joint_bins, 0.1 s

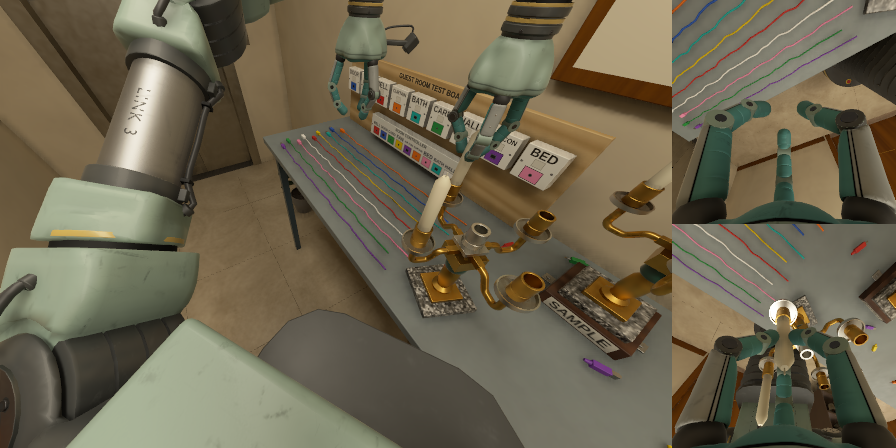R joints 121 8 -95 68 -105 126 -46, 514 -18 306, 0 0 -100, -46 -89 0, 14, tips 0 -15 146, 13 7 146, -14 8 145. L joints 126 21 -118 54 -101 127 -141, 584 224 311, -2 3 -100, -56 -83 -1, 36, tips 0 26 147, 22 -13 146, -22 -13 147. Torso joints 325. Base. Camera 98 36 499, 61 30 -73, 44 -90 0

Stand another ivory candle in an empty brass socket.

128 128 128 128 128 128 128 0 128 128 128 128 128 128 128 128 128 128 128 128 128 128 128 128 64 128 128 128 128 128 128 128 128 128 128 128 128 128
